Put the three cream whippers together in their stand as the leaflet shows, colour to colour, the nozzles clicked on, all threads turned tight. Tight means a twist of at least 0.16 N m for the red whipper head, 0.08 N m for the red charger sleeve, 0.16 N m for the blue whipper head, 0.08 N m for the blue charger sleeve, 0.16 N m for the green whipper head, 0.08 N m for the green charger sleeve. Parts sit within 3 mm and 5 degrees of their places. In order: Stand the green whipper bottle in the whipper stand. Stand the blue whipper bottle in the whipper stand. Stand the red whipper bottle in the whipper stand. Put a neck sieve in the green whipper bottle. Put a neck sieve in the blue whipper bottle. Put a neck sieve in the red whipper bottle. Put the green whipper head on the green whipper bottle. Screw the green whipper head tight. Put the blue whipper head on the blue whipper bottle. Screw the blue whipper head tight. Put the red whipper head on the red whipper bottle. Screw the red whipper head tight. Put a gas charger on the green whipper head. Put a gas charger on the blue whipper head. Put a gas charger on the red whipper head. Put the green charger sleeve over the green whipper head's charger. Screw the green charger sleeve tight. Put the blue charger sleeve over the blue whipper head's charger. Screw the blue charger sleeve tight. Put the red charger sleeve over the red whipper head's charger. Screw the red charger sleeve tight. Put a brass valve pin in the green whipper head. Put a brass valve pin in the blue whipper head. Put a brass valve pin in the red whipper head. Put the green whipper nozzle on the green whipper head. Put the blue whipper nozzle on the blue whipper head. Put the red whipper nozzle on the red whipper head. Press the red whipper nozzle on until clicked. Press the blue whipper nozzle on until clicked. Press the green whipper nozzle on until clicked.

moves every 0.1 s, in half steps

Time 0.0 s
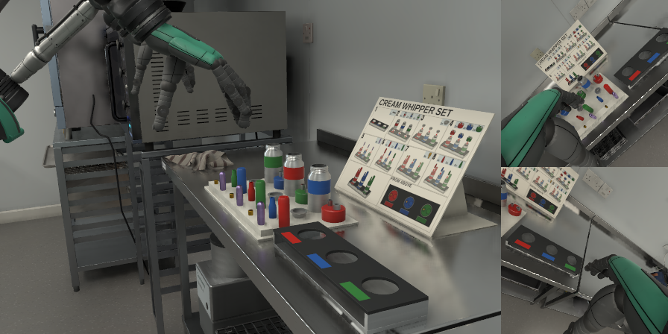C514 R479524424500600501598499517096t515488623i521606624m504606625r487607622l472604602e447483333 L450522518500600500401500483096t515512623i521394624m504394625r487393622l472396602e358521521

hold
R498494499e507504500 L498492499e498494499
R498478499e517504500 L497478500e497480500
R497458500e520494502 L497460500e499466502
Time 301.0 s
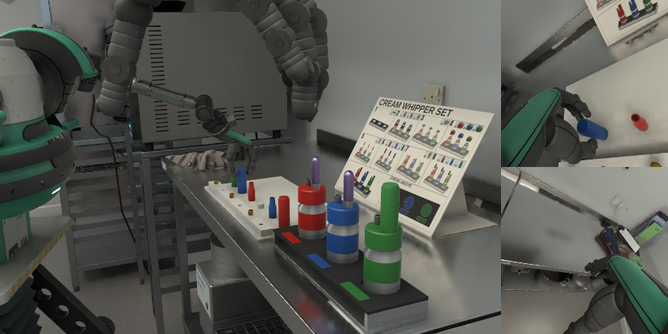C514 R492505326500600500599500486096t515488623i521606624m504606625r487607622l472604602e412511293 L489589588499600500420499439033t515477624i524429625m506429625r490460566l479461560e394510550

Li500505500m500505500
Lt500497500i500505500m500505500
L500498500t500497500i500505500m500505500
Lt500497500i500505500m500505500
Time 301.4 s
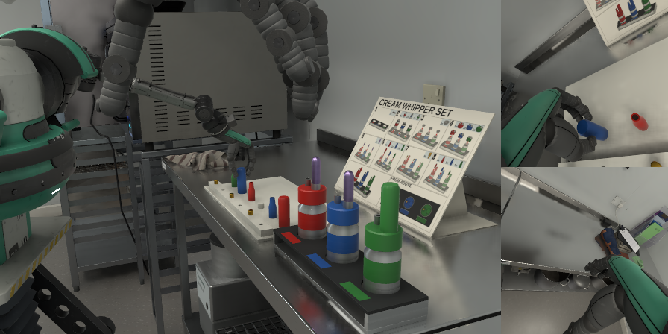C514 R492505326500600500599500486096t515488623i521606624m504606625r487607622l472604602e412511293 L489589588499600500420499440023t515473624i524436625m506435626r490460566l479461560e394510550

Lt500501500i500505500m500501500
L500494500t500492498i499504499m500504498l500500499
L501472498t502481495i498507497m500508496r500500497l500500497
L501446494t503473491i498510496m499511495l501500497e479498497
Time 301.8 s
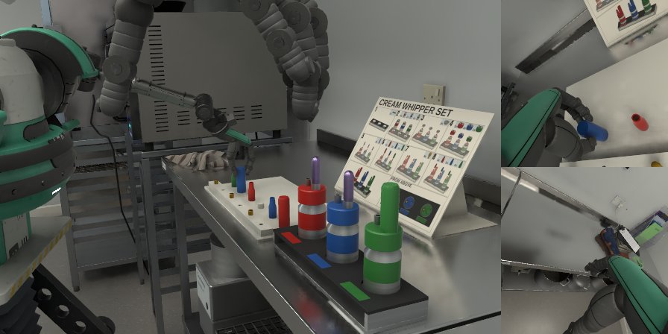C514 R492505326500600500599500486096t515488623i521606624m504606625r487607622l472604602e412511293 L489587588499600500420499440020t515473624i524438625m506437625r490460565l479461559e393509549

L510422474500498500500i498511496r500500497
L518414451500496500500i498513496m499512495r500500497l501499497
L527422426500492500500t502476492r500500497
L533432413500488500500r500500497
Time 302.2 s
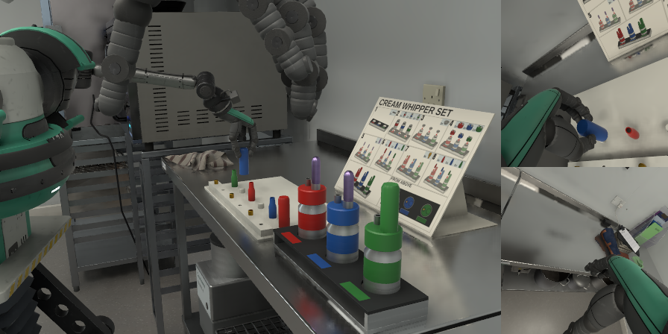C514 R492505326500600500599500486096t515488623i521606624m504606625r487607622l472604602e412511293 L492571579500600500422500438018t515471624i524438625m505437625r490460561l479460555e390508549

L537446404500486500500r500500497l500500498
L539454401500488500500
L540458399498488499500r500499497l500500498
L539460398497488501500
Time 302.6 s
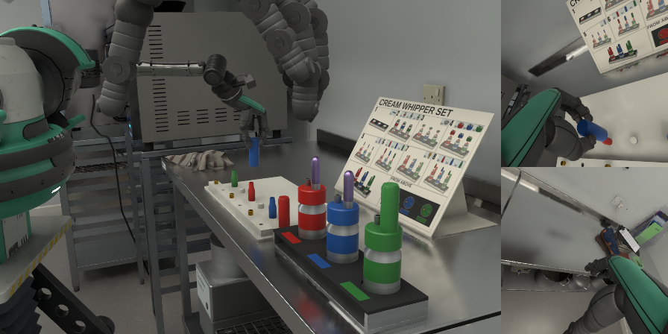C514 R492506326500600500599500486096t515488623i521606624m504606625r487607622l472604602e412511293 L500561560500600500428500431018t515471624i524438625m505437625r491460558l479460553e396509550

L539460398499488502500
L540462396499488502500r499499499l500499499
L540462396500488500500
L540460396500490500500
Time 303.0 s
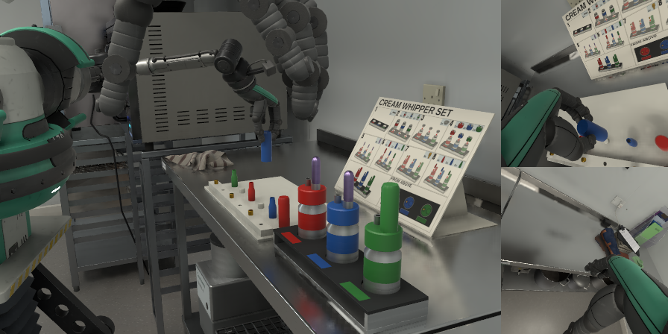C514 R492505326500600500599500486096t515488623i521606624m504606625r487607622l472604602e412511293 L508554539500600500434500425018t515471624i524438625m505437625r490459557l479459552e410513550

L539460398500490500500r500498499l500499499
L539460398500488500500
L539460398500488500500e604502466
L539460398499488502500e604492457
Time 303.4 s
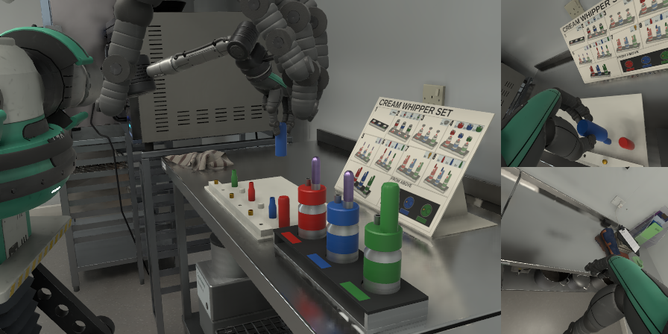C514 R492505326500600500599500486096t515488623i521606624m504606625r487607622l472604602e412511293 L516545518500600500440500420018t515471624i524438625m505437625r490457556l478458551e430515545

L539460398499488502500
L540460396500488500500e598482440
L540462396500490500500e590460433
L537460397500490500500e576444433
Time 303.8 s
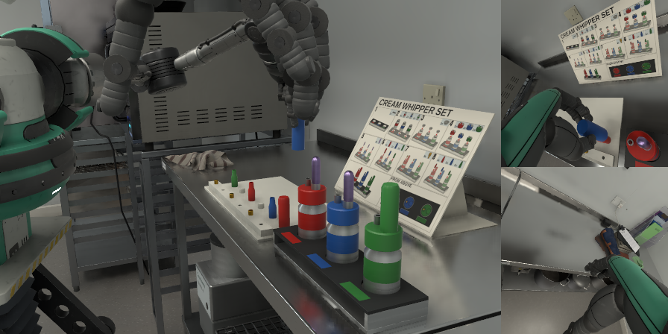C514 R492505326500600500599500486096t515488623i521606624m504606625r487607622l472604602e412511293 L523538498500600500447500415018t515471624i524438625m505437625r490457556l478458551e450511533

Re502500501 L537460397500488500500e570430424
L537462397500488500500e560428417
L539460398500488500500e552422407
L539464398500488500500e543424398
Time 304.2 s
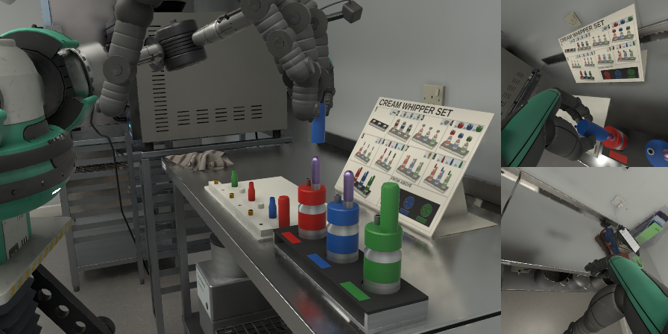C514 R492506326500600500599500486096t515488623i521606624m504606625r487607622l472604602e412511293 L531530477499600501454500411018t515471624i524438625m505437625r490457556l478458551e463496517

L538474400499486497500e534430393
L535490405499486497500e527448394
L528514424e519466412
L521538445t501476491e512482438
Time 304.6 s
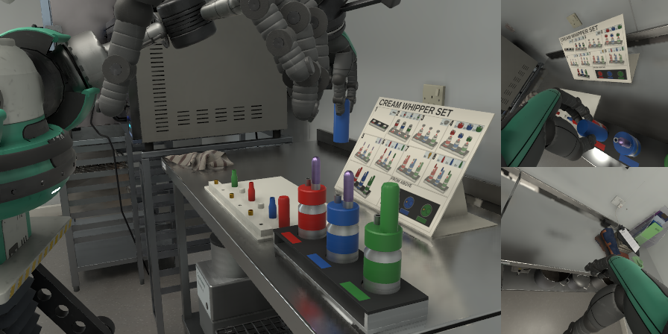C514 R492506326500600500599500486096t515488623i521606624m504606625r487607622l472604602e412511293 L538528459500600501462501407018t515471624i524438625m505437625r490457556l478458551e468485496

L511550472e507498472
L503546490
L500528500
L498512503
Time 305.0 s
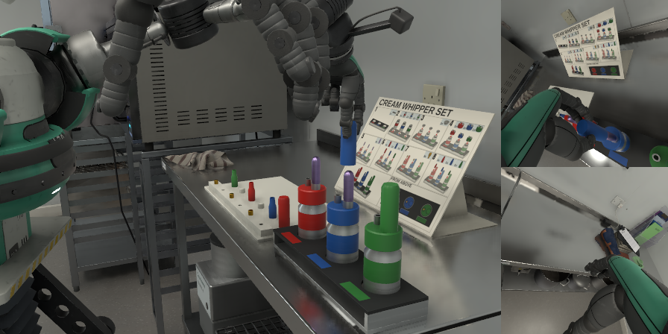C514 R492505326500600500599500486096t515488623i521606624m504606625r487607622l472604602e412511293 L540536455501600501462501407018t514471624i524438625m505437625r490457556l478458551e470486492

hold
hold
hold
L502510501499498502500
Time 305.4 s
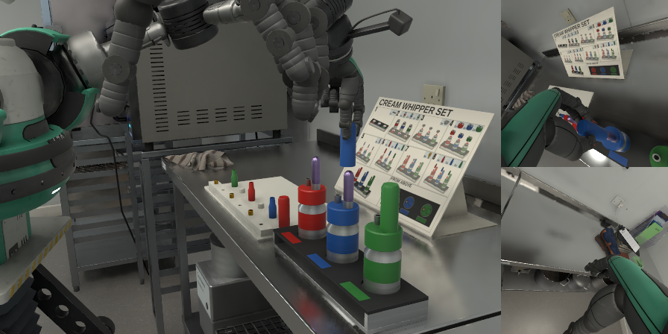C514 R492506326500600500599500486096t515488623i521606624m504606625r487607622l472604602e412511293 L540536455501600501462501407018t514471624i524438625m505437625r490457556l478458551e470486493

L503520502
L503532499
L503538499500498500500
L500542500
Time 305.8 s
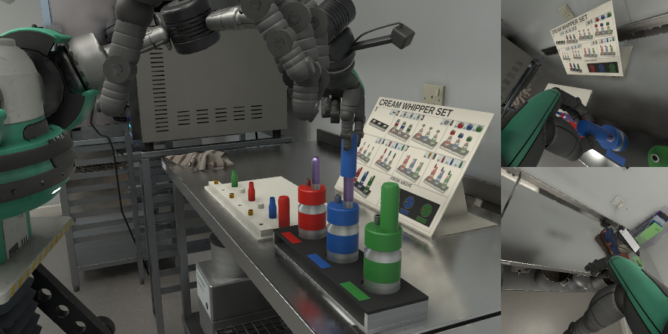C514 R492505326500600500599500486096t515488623i521606624m504606625r487607622l472604602e412511293 L540542455500600500463500407018t514471624i524438625m505437625r490457556l478458551e471489492

L500542500t502476492i497514495
L500538500
L498532499
L499518502
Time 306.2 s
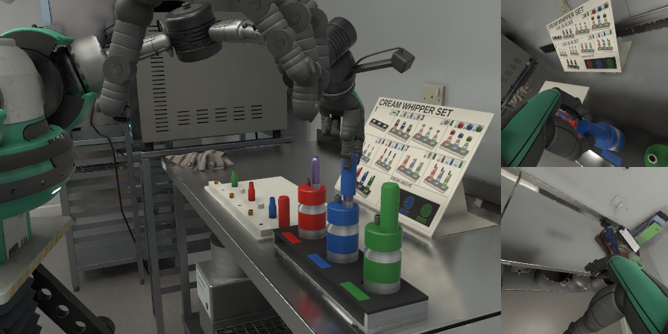C514 R492506326500600500599500486096t515488623i521606624m504606625r487607622l472604602e412511293 L540550455500600500464500407018t514471624i523438625m505437625r490457556l478458551e472492493

L499506502
hold
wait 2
L500500500
L500504500e498496499
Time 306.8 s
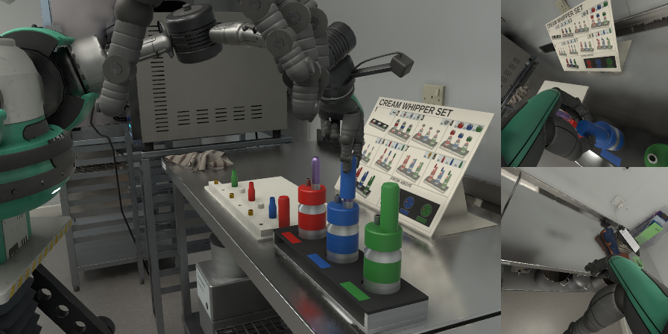C514 R492505326500600500599500486096t515488623i521606624m504606625r487607622l472604602e412511293 L540551455500600500464500407018t514471624i523438625m505437625r490457556l478458551e472493493

L500510500500502500500e499494497
L500512500
L498512499
L497512501
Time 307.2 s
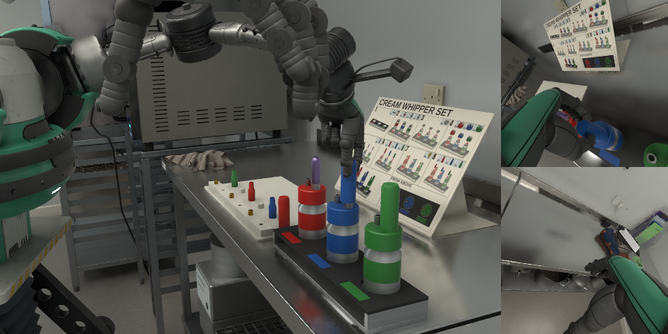C514 R492505326500600500599500486096t515488623i521606624m504606625r487607622l472604602e412511293 L540553455500600500463500407018t514471624i523438625m505437625r490457556l478458551e472492493

L499512502
L500508500
hold
L500500500
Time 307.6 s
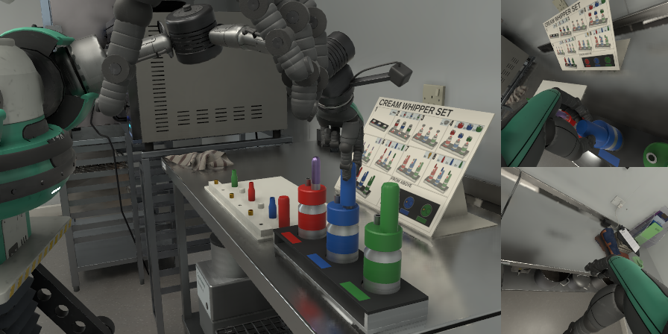C514 R492505326500600500599500486096t515488623i521606624m504606625r487607622l472604602e412511293 L540554455500600500463500407018t514471624i523438625m505437625r490457556l478458551e472493493

Lm501511496
L500500500
hold
hold
hold
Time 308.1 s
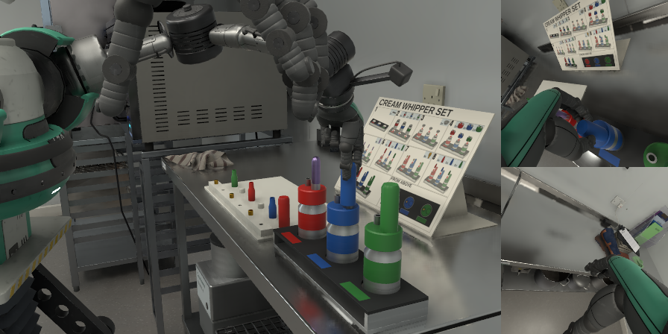C514 R492505326500600500599500486096t515488623i521606624m504606625r487607622l472604602e412511293 L540554455500600500463500407018t514471624i523438625m507437625r490457556l478458551e472493493

L500502500501522498500
L500506500501550498500
L500508500500580500500
L498510499499602502500e466496586
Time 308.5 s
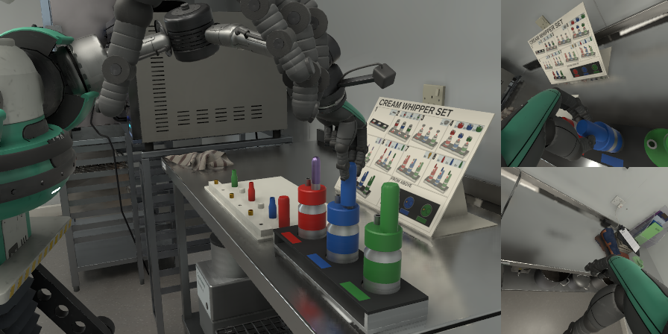C514 R492506326500600500599500486096t515488623i521606624m504606625r487607622l472604602e412511293 L540554455500600501437501422018t514471624i523438625m507437625r490457556l478458551e470492500

L498512499500616500500e454502598
L497512501500620500500e452512595
L497512501499620502500e451524587
L498510499499618502500e458530571
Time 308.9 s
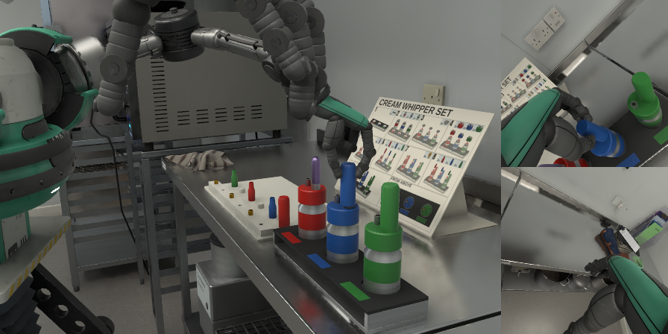C514 R492505326500600500599500486096t515488623i521606624m504606625r487607622l472604602e412511293 L539555455500600500400500491018t514471624i523438625m507437625r490457556l478458551e461493518

L499512502498610499500e468536553
L499510502498600499500e481538535
L499512502499596502500e495544518
L500510500499596502500t504476491e508552502
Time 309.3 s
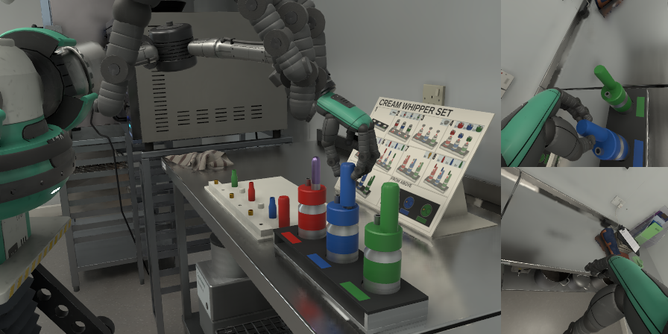C514 R492505326500600500599500486096t515488623i521606624m504606625r487607622l472604602e412511293 L539555455500600500418500558018t514471624i523438625m507437625r490457556l478458551e457500525

L501510503499596502500e521570487
L501512503499604502500e537574463
L500512504499612502500
L499512502499618502500
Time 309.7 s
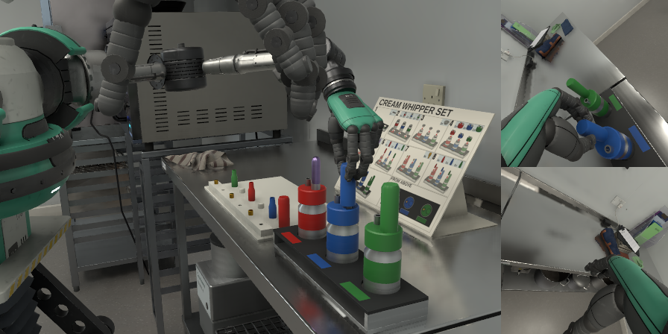C514 R492506326500600500599500486096t515488623i521606624m504606625r487607622l472604602e412511293 L539555455500600500475500597018t515471624i523438625m507437625r490457556l478458551e463512519

L499510502499616502500
L500512500499602502500e554492374
L500512500500580500500e543484382
L499510502502548501500
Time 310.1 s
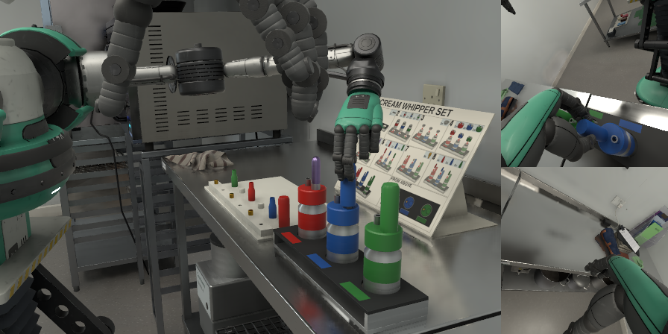C514 R492506326500600500599500486096t515488623i521606624m504606625r487607622l472604602e412511293 L539555455500600499542501591018t515471624i523438625m507437625r490457556l478458551e474511496

L499510502502520501500
hold
hold
hold
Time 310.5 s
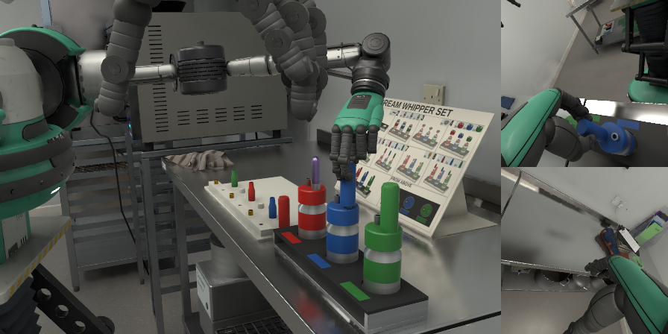C514 R492505326500600500599500486096t515488623i521606624m504606625r487607622l472604602e412511293 L539555455500600500550500587018t515471624i523438625m507437625r490457556l478458551e475510491

hold
L499506502t501487497i499507498m499506498
L499504502t500499500i500501500m500501500
Lt500501500i500499500m500499500
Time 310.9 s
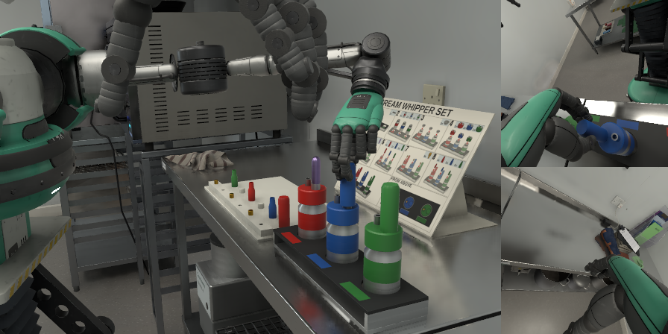C514 R492506326500600500599500486096t515488623i521606624m504606625r487607622l472604602e412511293 L539554455500600500550500587020t515473624i523438626m506437625r490457556l478458551e475510492

L501504503502496501500t500501500i500498500m501498500
L501500503502478501500t500501500i500497500m500497500
L501494503503454499500t500502500i500497500m500497500
L501492503503422499500t500505500i500494500m500494500r500500503l500501503
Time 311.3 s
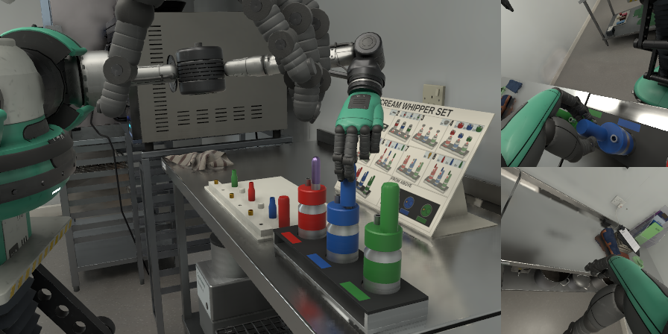C514 R492506326500600500599500486096t515488623i521606624m504606625r487607622l472604602e412511293 L540554455499600502531498595026t515475624i523434626m507434625r490457556l478459551e473511499

L501496503500398500500t500503500r500501504e445498623
L499498502498384499500t500501500m500497500r500502507l501502506
L497498501498382499500l500501504
L498496499498388499500r500500504l500500503e450468566
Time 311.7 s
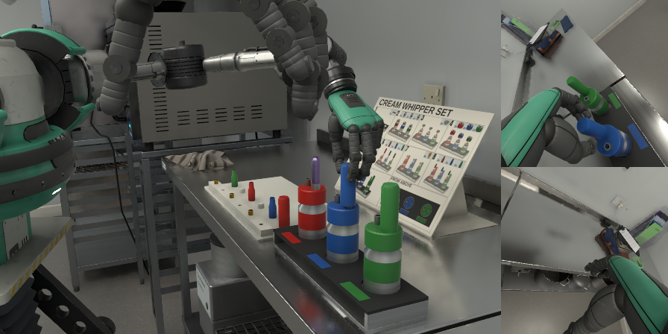C514 R492505326500600500599500486096t515488623i521606624m504606625r487607622l472604602e412511293 L539554456498600501455498589032t515477624i523430626m507430625r490459563l478461557e462509520

L499498497498396499500r500500502l500500502
L499498497498402499500r500500502
L499500497498402499500
L500498500500400500500r500500502l501500501
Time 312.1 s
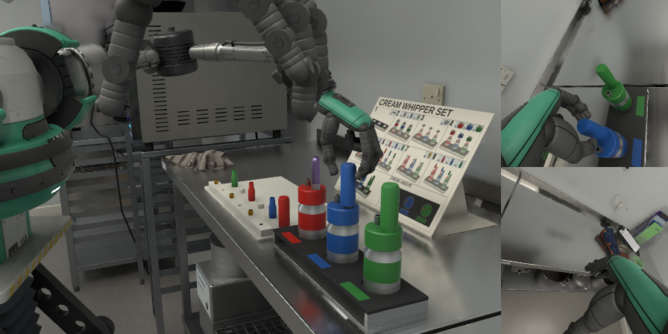C514 R492505326500600500599500486096t515488623i521606624m504606625r487607622l472604602e412511293 L539554455498600499409499541032t515477624i523430626m507430625r490459565l478461558e457502526

L501498498500392500500r500501501e521480470
L501498498500386500500
L501500498501382498500l500500501
L503498499503380499500e548480417
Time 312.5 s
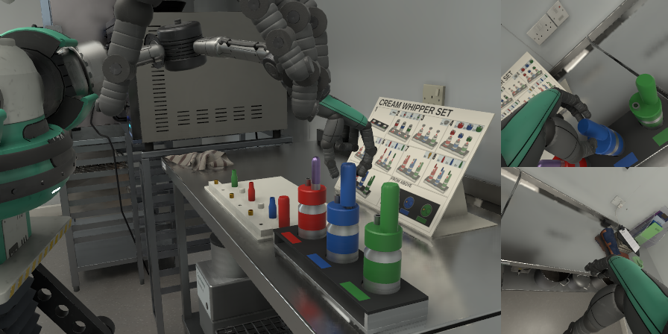C514 R492505326500600500599500486096t515488623i521606624m504606625r487607622l472604602e412511293 L539554455500600498406499466032t515477624i523430626m507430625r490460566l479461559e462498518

L501500498502380501500e551480400
L501500498501386503500
L498498499502402501500e535500412
L498500499501426503500
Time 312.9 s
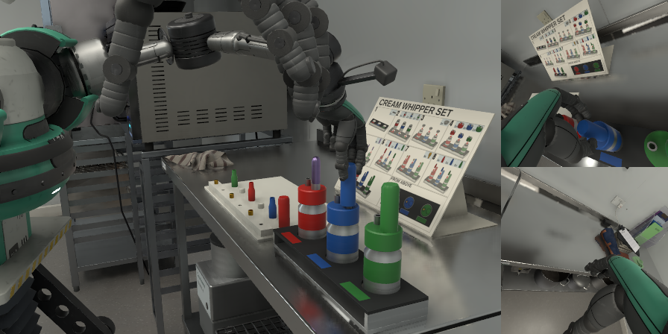C514 R492506326500600500599500486096t515488623i521606624m504606625r487607622l472604602e412511293 L540554455501600499453500412032t515477624i523430626m507430625r490460566l479461560e471496500

L498500499502460501500
hold
hold
L499498502501500503500i500502500m500501500
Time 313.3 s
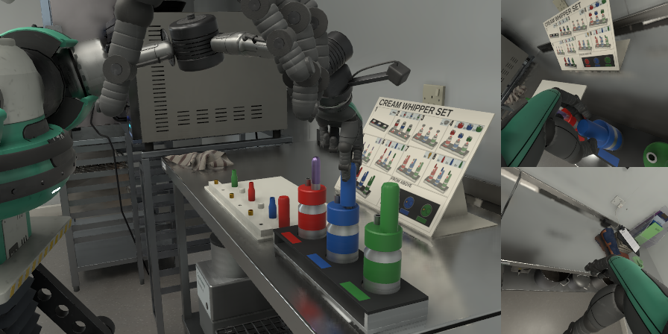C514 R492505326500600500599500486096t515488623i521606624m504606625r487607622l472604602e412511293 L540554455501600500463500407032t515477624i523430626m507430625r490460566l479461560e473497495

Lt500496500i500505500m500505500
Li500505500
L498500499t500496500i500506500m500505500
Lt500496500i500506500m500505500
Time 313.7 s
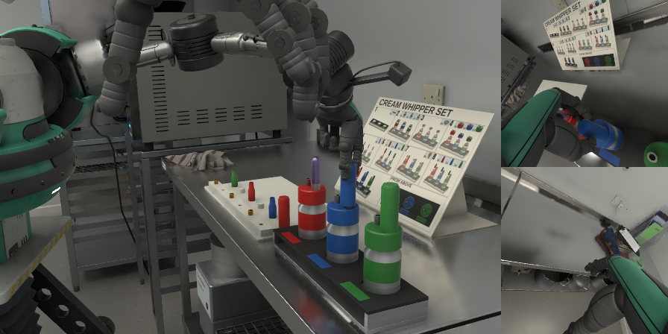C514 R492506326500600500599500486096t515488623i521606624m504606625r487607622l472604602e412511293 L539554455500600500463500407023t515473624i524435626m507435626r490460566l479461560e473497495

L498500499500504500500i500501500m500505500
L500502500500524500500t500501500i500502499m500501499
L500506500500548500500t501491498i499506498m499504498r500500499l500500499
L499508502500578500500t502482495i499511497m499508497r500500497l500500497e475488566
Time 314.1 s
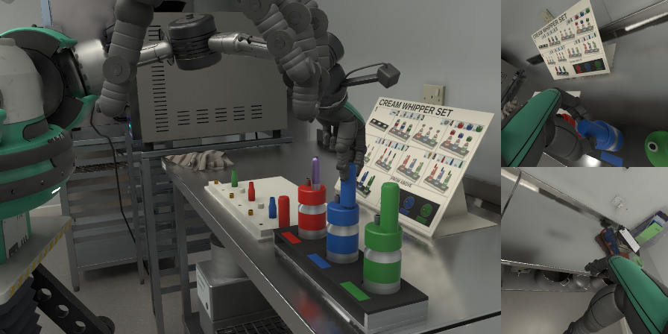C514 R492506326500600500599500486096t515488623i521606624m504606625r487607622l472604602e412511293 L539555455500600500444500417020t515473624i524437625m506437625r490460565l478461559e471497499

L499508502500600500500l501500497e461488586
L497508501500614500500t501480494i498511497m500508497r500500497
L497508501499618502500t501478493i498512496m500509496r500500497l501499498
L497508501499618502500t502476492i498513496m500510496l500500498e452524583
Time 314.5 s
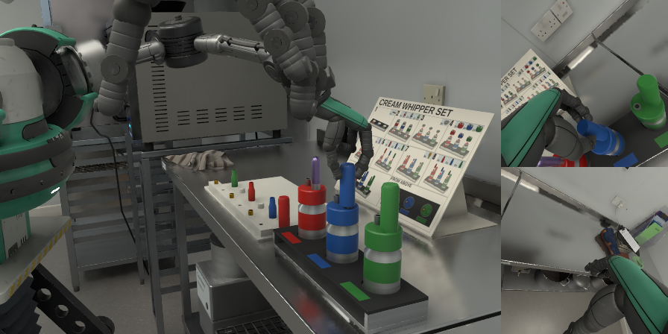C514 R492505326500600500599500486096t515488623i521606624m504606625r487607622l472604602e412511293 L539555455499600500402499480018t515472624i524438625m506438625r490460562l479460556e463496516

L499508502500618500500r500500497l500500498e456524567
L499508502500612500500r500500497l500500498e467524548
L501508503499604502500l500499498
L500508504499598502500
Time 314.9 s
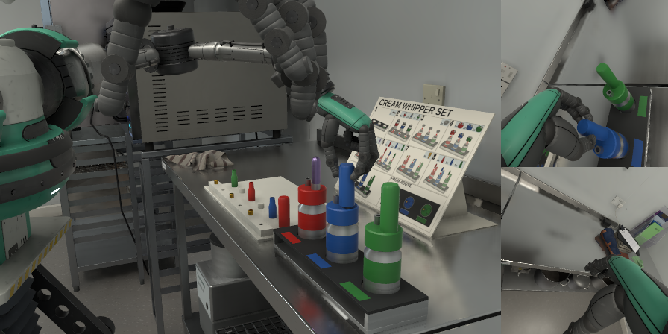C514 R492505326500600500599500486096t515488623i521606624m504606625r487607622l472604602e412511293 L539555455499600501415499552018t516471624i525438625m506438625r490460559l479460553e457501525

L501508503497598501500r500499498l500499498
L501508503497600501500e521560482
L501508503499604502500e537554459
L501508503499610502500t501476492r499499499l500499499e551538432
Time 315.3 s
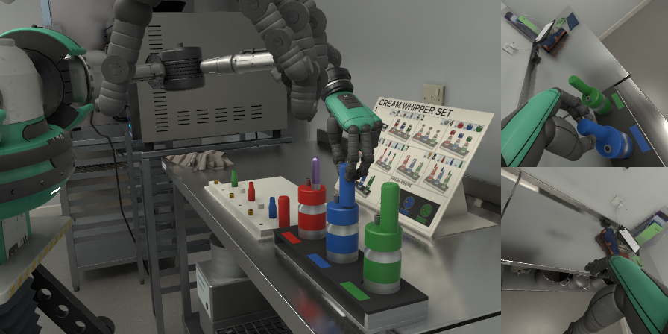C514 R492505326500600500599500486096t515488623i521606624m504606625r487607622l472604602e412511293 L539555455501600501468499595018t516471624i525438626m506438625r491459557l478459552e461511522

L499508502501616503500e562518404
L500508500499614502500e562506384
L500508500501600503500r500498499e554492374
L499508502501576503500e539488384
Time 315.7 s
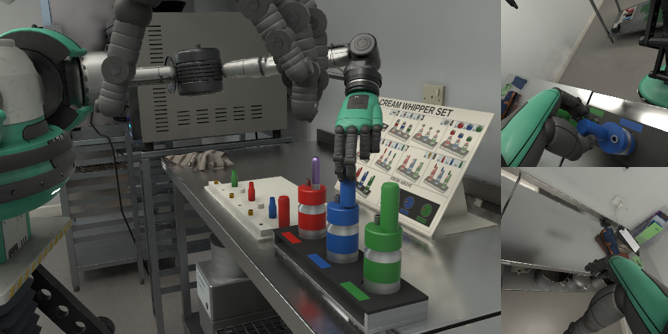C514 R492506326500600500599500486096t515488623i521606624m504606625r487607622l472604602e412511293 L540555455501600500539500592018t515471624i525438625m506438625r490458556l478458551e472512502

L499508502502544501500
L498506503
hold
hold
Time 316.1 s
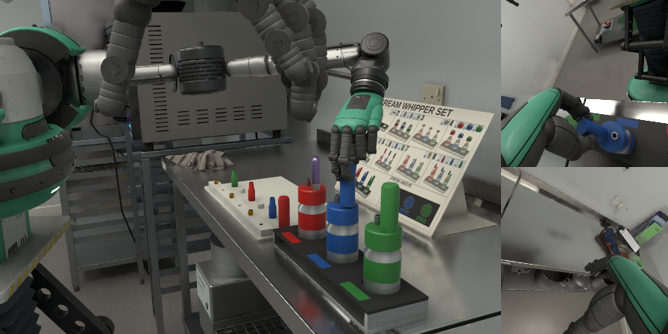C514 R492505326500600500599500486096t515488623i521606624m504606625r487607622l472604602e412511293 L539555455501600500550499587018t514471624i525438625m506438625r490457556l478458551e475510493

hold
Lt503477492m500509496
Lt501489497i498506498m500505498
L501504503t500501500i500499500m500501500
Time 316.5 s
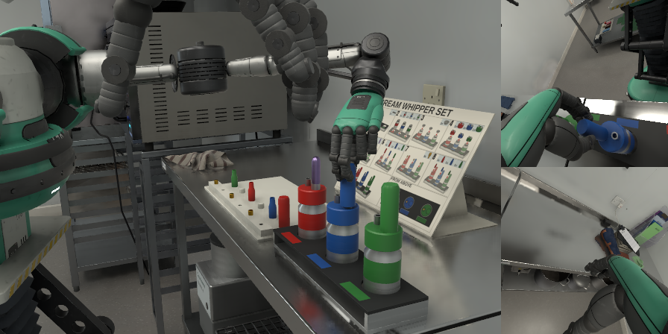C514 R492506325500600500599500486096t515488623i521606624m504606625r487607622l472604602e412511293 L540555455501600500550499587019t514472624i524438626m507437625r490457556l478458551e475510492

Lm500499500
L501504503501496503500t500501500i500498500m500498500
L501500503501478503500t500501500i500498500m500498500
L502496501501452503500t500503500i500497500m500497500
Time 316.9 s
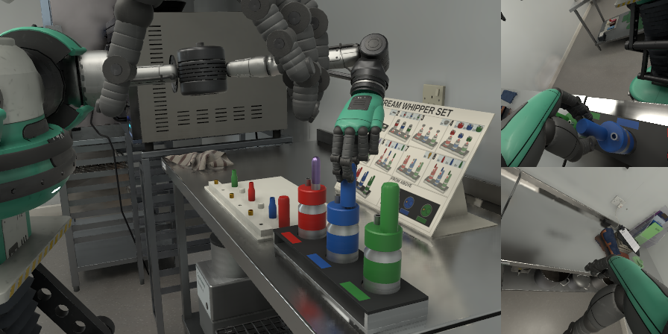C514 R492506326500600500599500486096t515488623i521606624m504606625r487607622l472604602e412511293 L540555455500600501542499591024t514474624i525435626m507435625r490457556l478458551e475511494

L501494503502420501500t500505500i500493500m500494500r500501502l500500502e460504613
L498496503500396500500t501503500i499495500r500502506l501502505
L496498503500384500500m500497500r500501505l501503505e437488618
L496498500497384501500r500501503l501502505
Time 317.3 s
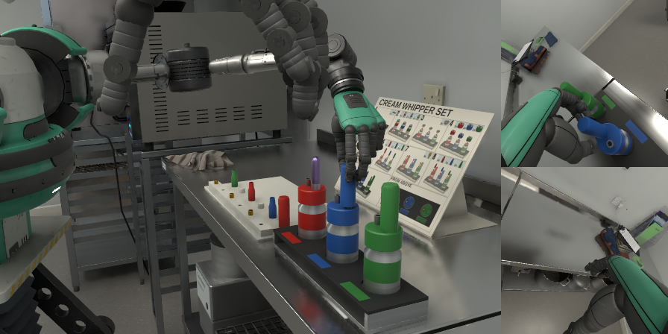C514 R492505326500600500599500486096t515488623i521606624m504606625r487607622l472604602e412511293 L540555456498600502473498596033t515477624i524429626m507429625r490459561l479460556e465511516

L497498496498390499500r500502503l500500503
L499498497497396498500r500502504l500500502e462460543
L499500497498400499500r500501503l500500502
L498498499498402499500r500500502
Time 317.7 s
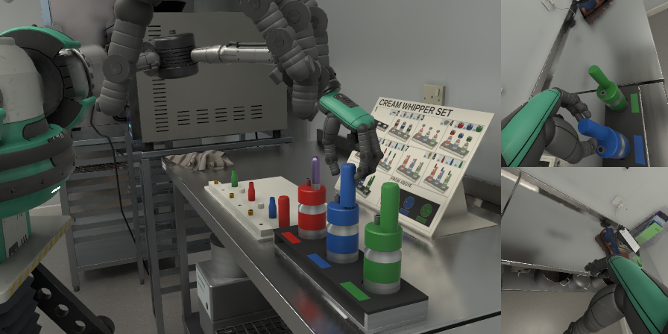C514 R492505326500600500599500486096t515488623i521606624m504606625r487607622l472604602e412511293 L539555455498600500417499556033t515477624i524429626m507430625r490461564l478461559e457503526

L498500499500400500500e506480490
L500498500500392500500r500499501
L503500499500384500500r500499501
L504498497500382500500
